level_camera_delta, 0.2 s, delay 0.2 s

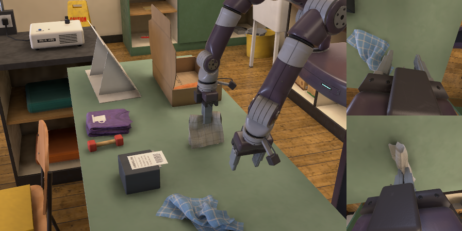R 114 721 1342, 0 100 0, -26 0 97, 7. L 195 673 992, -9 93 36, 97 0 25, 59. Base. Camera 815, 0 47 89, 100 1 0

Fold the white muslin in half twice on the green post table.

R495518522500500500498 B500500500
